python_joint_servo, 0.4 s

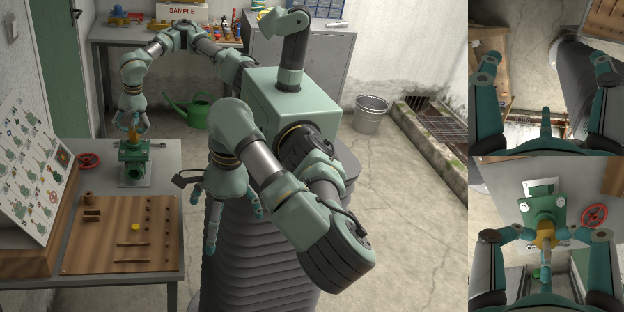R joints 106 72 -111 121 -121 98 -114, 394 -373 182, 4 -2 -100, 68 -73 4, 33, tips 0 -25 132, 22 12 133, -20 12 132. L joints 120 68 -82 137 -104 134 -35, 278 298 366, 0 0 -100, 50 -87 0, 142, tips 0 82 147, 71 -41 147, -71 -41 147. Torso joints 410. Base. Camera 487 890 967, -29 -77 -57, -95 29 9
right.servo_j([1.851, 1.259, -1.937, 2.120, -2.116, 1.716, -1.992])
right.gripper.move(0.033)
right.move_thumb(0.000, -0.025, 0.132)
right.move_index(0.022, 0.012, 0.133)
right.move_middle(-0.020, 0.012, 0.132)
left.servo_j([2.099, 1.189, -1.425, 2.385, -1.821, 2.331, -0.618])
left.gripper.move(0.142)
left.move_thumb(0.000, 0.082, 0.147)
left.move_index(0.071, -0.041, 0.147)
left.move_middle(-0.071, -0.041, 0.147)
torso.move(0.410)
base.move(0.000, 0.000, 0.000)

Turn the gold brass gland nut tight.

right.servo_j([1.819, 1.260, -1.908, 2.118, -2.130, 1.722, -1.657])
right.gripper.move(0.018)
right.move_thumb(0.000, -0.013, 0.126)
right.move_index(0.003, 0.003, 0.120)
right.move_middle(-0.004, 0.003, 0.121)
left.servo_j([2.091, 1.191, -1.427, 2.390, -1.823, 2.322, -0.612])
torso.move(0.413)
